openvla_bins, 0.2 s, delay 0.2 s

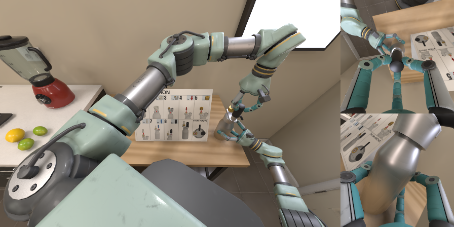R 317 70 657, -71 -53 46, 70 -51 50, 62, tips 0 -63 146, 16 21 143, -18 22 143. L 300 -29 484, 0 68 73, -94 24 -22, 26, tips 0 20 146, 19 -11 146, -19 -11 145. Base. Head 33 47. Camera 1426, 0 -68 -73

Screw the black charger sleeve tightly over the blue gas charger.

128 128 128 128 128 128 85 128 128 128 128 128 128 128 128 128 128 130 131 128 128 128 21 128 128 128 128 128 128 128 128 128 128 128 128 128 128
